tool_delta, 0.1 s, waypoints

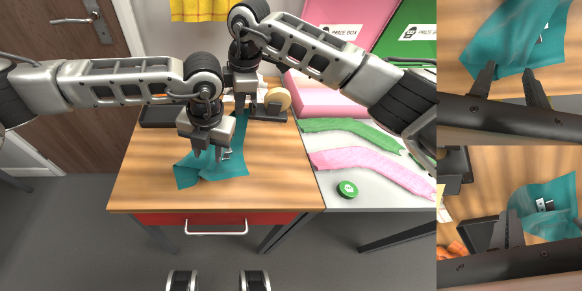R 55 342 390, 0 100 0, 5 0 -100, 2. L -25 383 271, 0 100 0, 95 0 -30, 42. Base. Head 0 52. Camera 1248, 0 79 62, 100 0 0

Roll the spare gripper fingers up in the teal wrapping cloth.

R500501501500499499498 L505514520500500486500 B500500500 E500502
